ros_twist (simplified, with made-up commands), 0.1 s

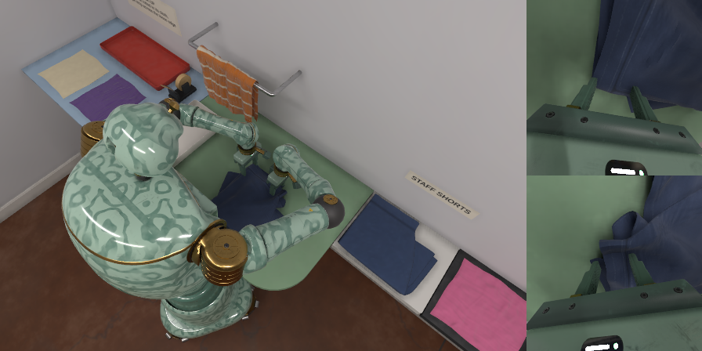R 448 -89 30, -12 5 -99, -99 -1 12, 51. L 441 56 36, -3 -5 -100, -100 -2 3, 60. Base. Camera -28 -444 1129, 38 34 -86, 66 -75 -1

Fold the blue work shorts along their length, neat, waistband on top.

right_twist: {linear: {x: 0.005, y: -0.002, z: -0.023}, angular: {x: 0.00, y: 0.00, z: 0.00}}
right_gripper: {position: 0.051}
left_twist: {linear: {x: 0.004, y: 0.000, z: -0.022}, angular: {x: 0.01, y: 0.03, z: 0.00}}
left_gripper: {position: 0.060}
cmd_vel: {linear: {x: 0.000, y: 0.000}, angular: {z: 0.00}}
